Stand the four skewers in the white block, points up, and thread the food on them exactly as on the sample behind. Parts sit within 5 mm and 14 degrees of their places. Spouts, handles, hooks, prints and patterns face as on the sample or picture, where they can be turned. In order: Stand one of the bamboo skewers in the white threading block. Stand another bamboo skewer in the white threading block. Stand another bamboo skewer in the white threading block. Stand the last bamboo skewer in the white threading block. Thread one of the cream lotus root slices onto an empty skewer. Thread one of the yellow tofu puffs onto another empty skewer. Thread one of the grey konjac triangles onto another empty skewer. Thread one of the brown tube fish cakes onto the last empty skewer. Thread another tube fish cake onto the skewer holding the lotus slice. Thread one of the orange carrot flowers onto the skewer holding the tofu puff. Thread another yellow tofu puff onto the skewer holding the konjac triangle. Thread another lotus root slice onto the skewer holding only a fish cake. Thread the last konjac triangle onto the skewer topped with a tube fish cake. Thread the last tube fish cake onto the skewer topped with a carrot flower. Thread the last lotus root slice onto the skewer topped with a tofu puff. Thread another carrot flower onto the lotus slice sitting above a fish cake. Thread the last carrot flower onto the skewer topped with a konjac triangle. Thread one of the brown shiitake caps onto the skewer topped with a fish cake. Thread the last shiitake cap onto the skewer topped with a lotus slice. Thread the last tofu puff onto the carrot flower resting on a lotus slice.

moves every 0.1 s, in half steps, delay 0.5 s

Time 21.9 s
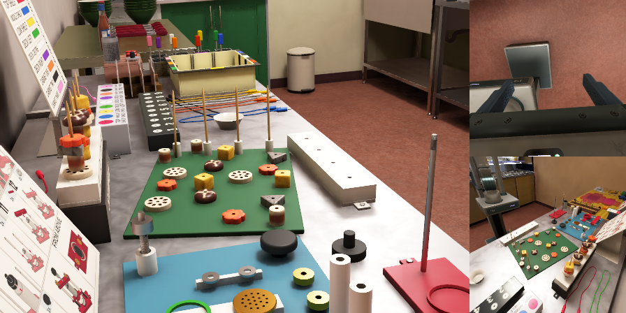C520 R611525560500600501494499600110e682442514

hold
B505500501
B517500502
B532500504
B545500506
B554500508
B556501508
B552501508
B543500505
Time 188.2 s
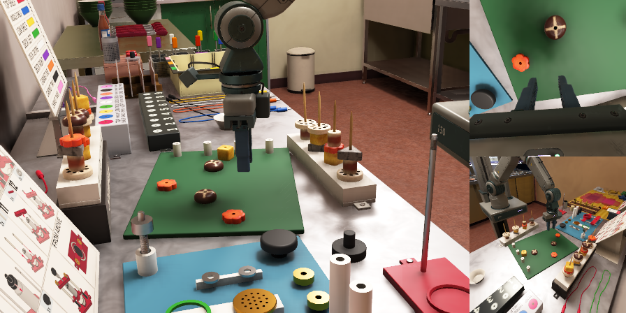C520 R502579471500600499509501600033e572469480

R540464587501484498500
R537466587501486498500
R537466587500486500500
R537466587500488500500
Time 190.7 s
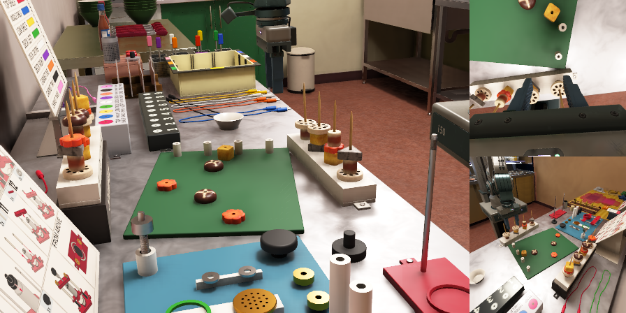C520 R513565522501600500488500599048e581457504

R418540448500520500500
R420540447500520500500
R420540447500518503500
R423538449500514503500
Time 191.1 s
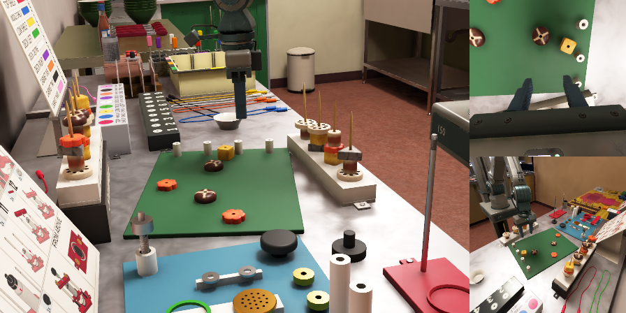C520 R493575509501600500506500600048e566470497

R429534454499510502500
R446526465499506502500
R464518478
R482506490
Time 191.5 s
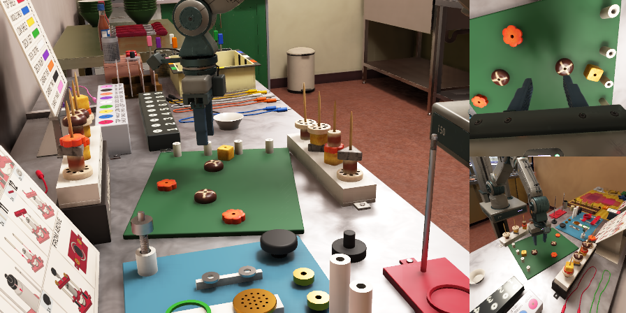C520 R477583498501600500519500598048e554487491

R494502498500500500500
hold
hold
R499508502500502500495
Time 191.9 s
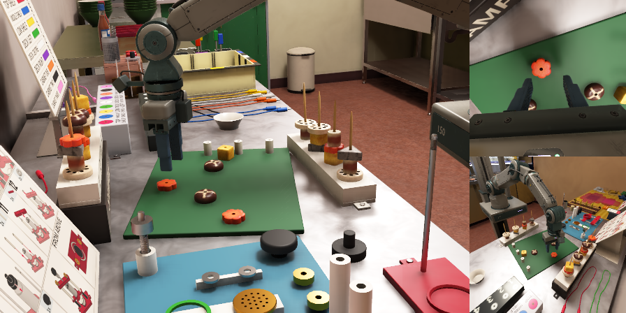C520 R463590489500600500526500597048e546503489

R499520502
R499532502500502500500
R500534500
R500532500
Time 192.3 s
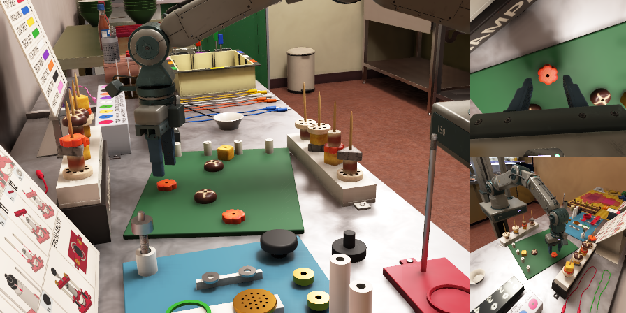C520 R462590489500600500526500597048e546504489

R500524500
hold
hold
R500500500500500500490
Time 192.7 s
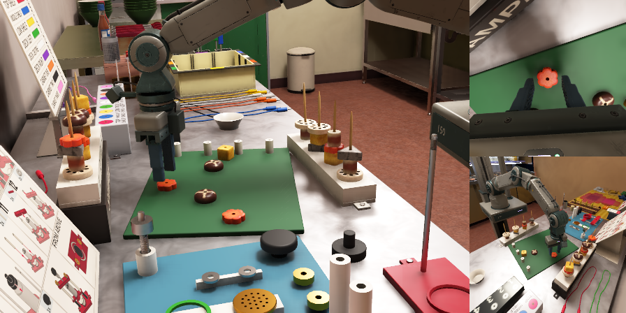C520 R462595489500600500527500596043e544507489

hold
hold
hold
hold
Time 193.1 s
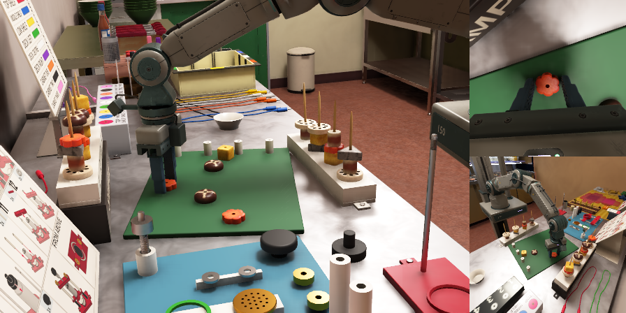C520 R462599489500600500527500596043e544509489

hold
R500484500
R502468501
R502472501
hold
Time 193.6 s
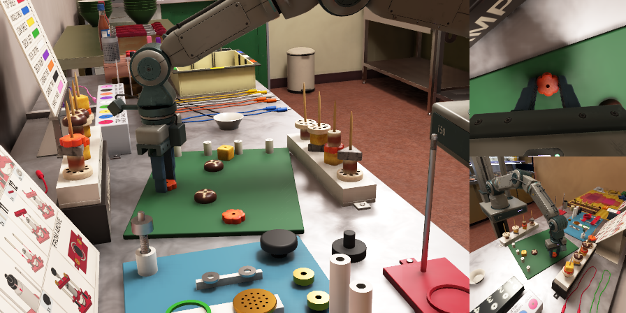C520 R462599489500600500527500596033e544509489

R500500500
hold
hold
hold
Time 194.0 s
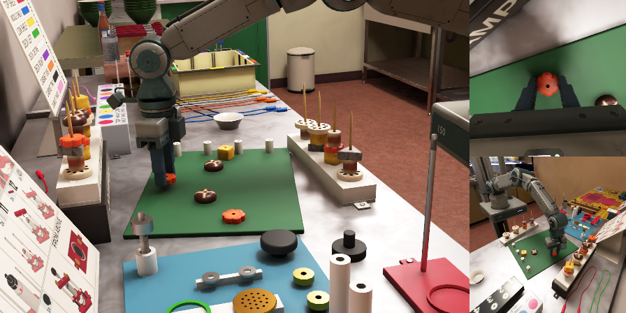C520 R462594489500600500527500596033e545506490

R509472505
R520444514500498500500
R544436528499492502500
R565446543500486500500
R577452551500484500500
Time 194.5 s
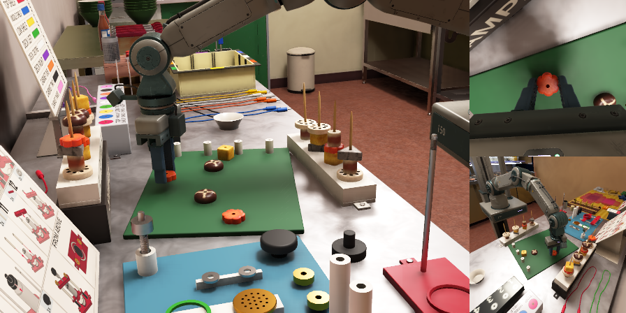C520 R462594489500600500527500596033e545506490

R582458552500482500500
R583462553500480500500
R583462553501480498500
R583460553501478498500
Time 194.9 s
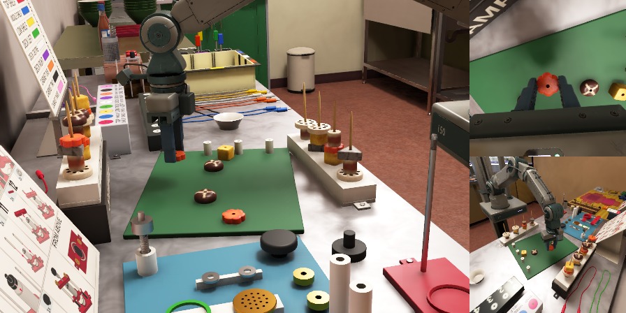C520 R473581496500600500520500598033e552490491

R582460552500478497500
R582460552498480499500
R582462555500480500500
R582460555501480498500
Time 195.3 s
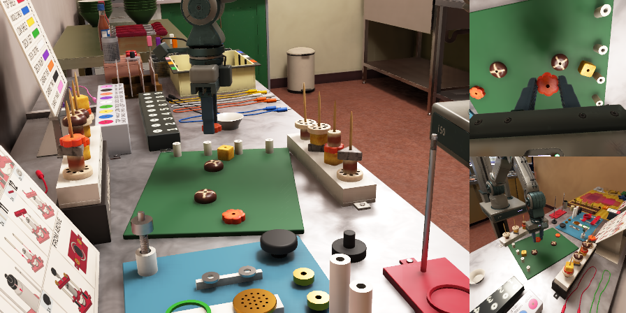C520 R491573508499600500505500600033e565471497

R580462553501482498500
R579466552500486500500
R574472548500490500500
R556482536
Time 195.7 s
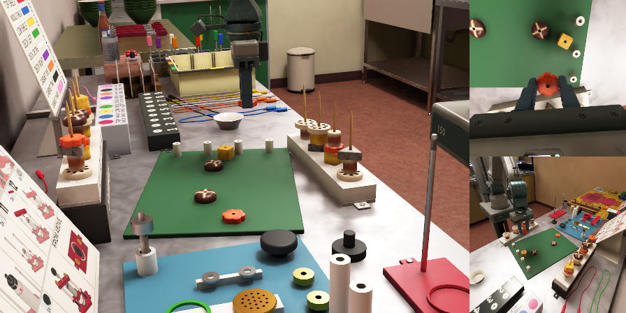C520 R507565518499600499491500600033e579458504

R536492525500498497500
R518498512
hold
hold
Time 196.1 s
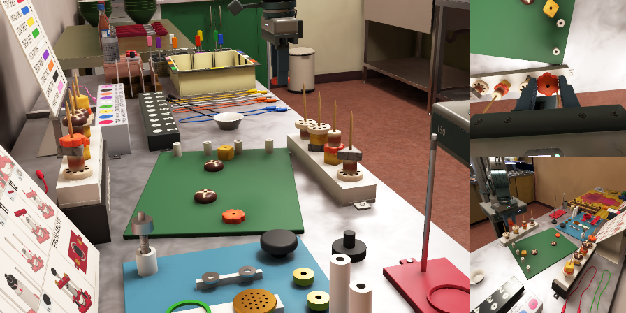C520 R524558529499600500480500598033e594450509

hold
hold
R510504503
R521512507
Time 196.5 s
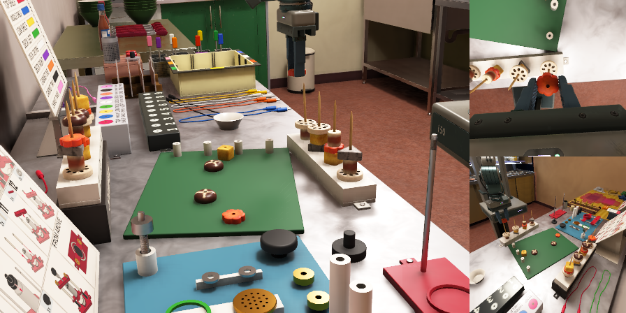C520 R529557532500600499479501598033e598448510

R519516505
R510518503
R504520501
R500520500
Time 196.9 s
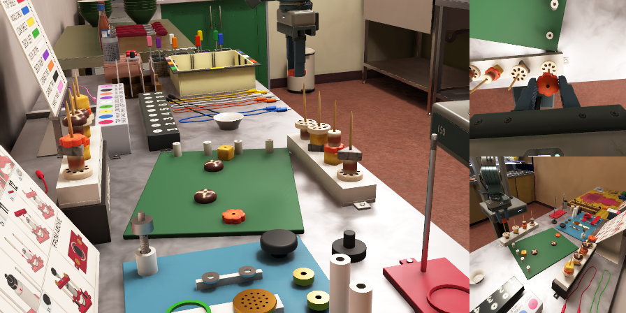C520 R530558532500600500479501598033e598448510

R500518500
R500516500500500500509
R500512500
hold
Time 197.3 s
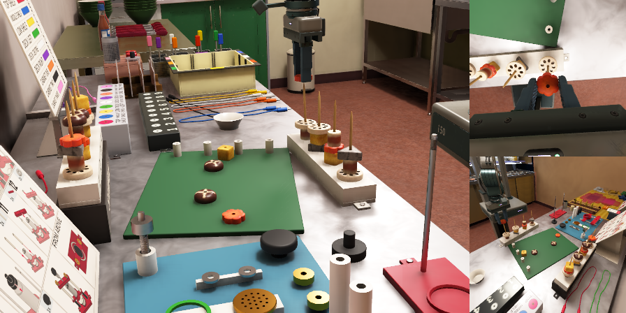C520 R533561533500600500479501598033e598448510

hold
hold
R500488500
R502476501
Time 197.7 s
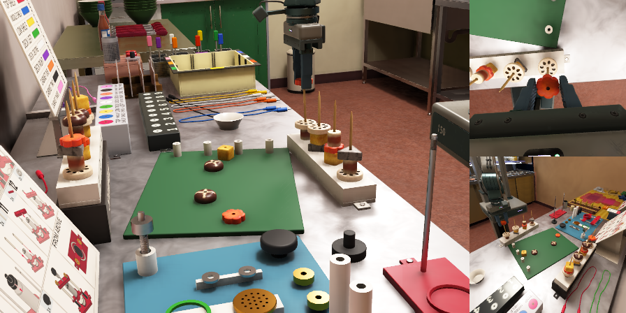C520 R532564533500600500479501598043e596449511

R502470501
R500474500
R500484500
hold
hold
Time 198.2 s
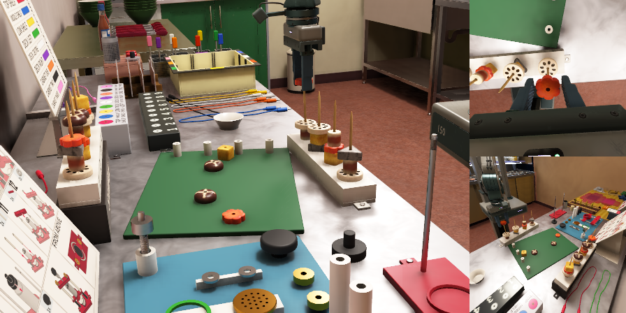C520 R533562533500600500479501598043e598448510

hold
R500500500500500500470
hold
hold
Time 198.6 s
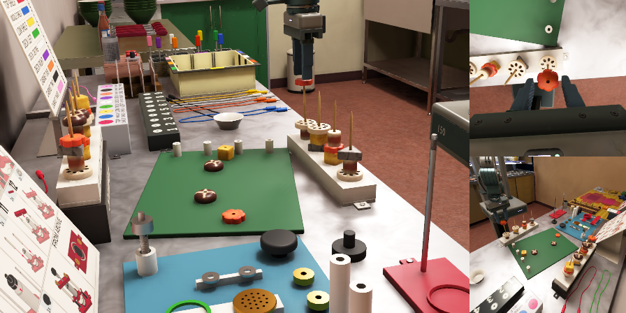C520 R533558533500600500479500598043e600447510

hold
R500504500
R500512500
R501518498
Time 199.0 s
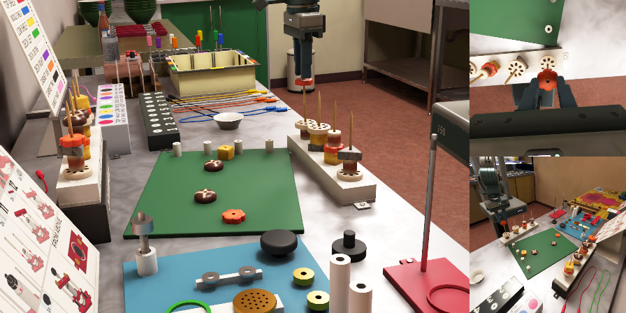C520 R533558533500600500479501598013e600447510

R503518500
R503524500
R503534500
R503538500
R504538501
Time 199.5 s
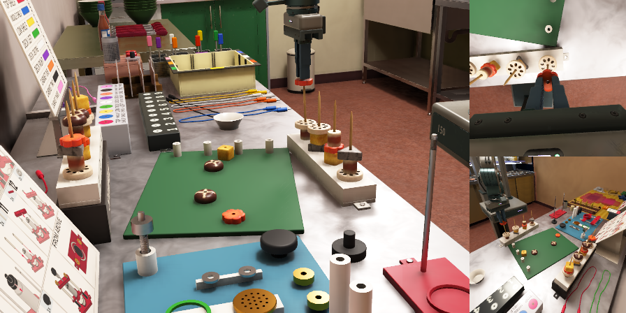C520 R533560533500600500479501598013e599448510

R504538501
R503538500
R503540500
R504540501
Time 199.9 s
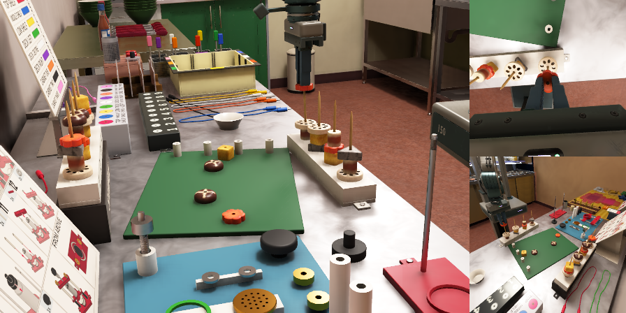C520 R533565533500600500479500598013e596449511

R504538501
R504538498
R504534498
R503526500
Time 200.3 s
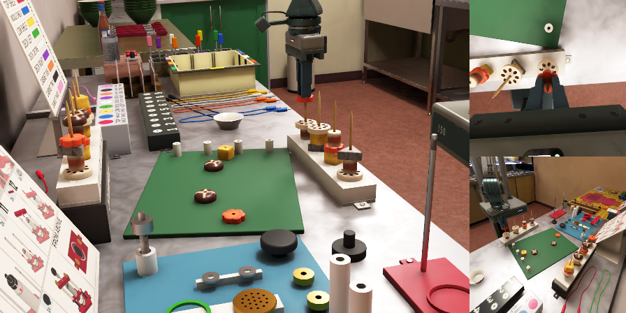C520 R533571533500600500479500598013e592451511

R503522500
R503520500
R503518500
R503516500
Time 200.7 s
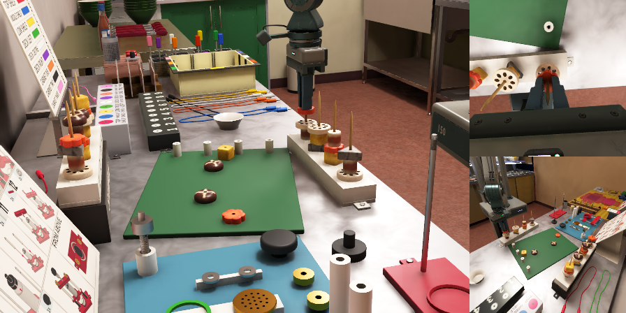C520 R534577533500600500479500598013e588453512

R503516500
hold
hold
R500500500
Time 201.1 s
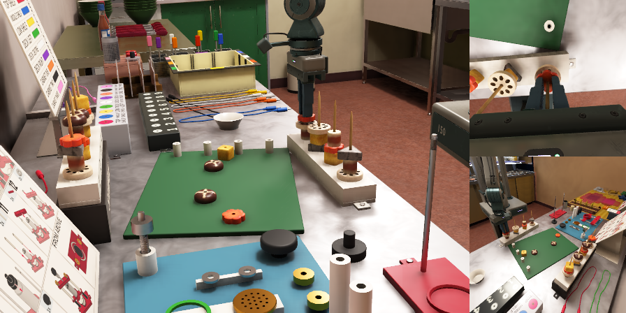C520 R534580533500600500479500598013e586454512

R494490498500500500536
R472486493500500500500e491504485
R453490485e476512482
R439502460500504500500
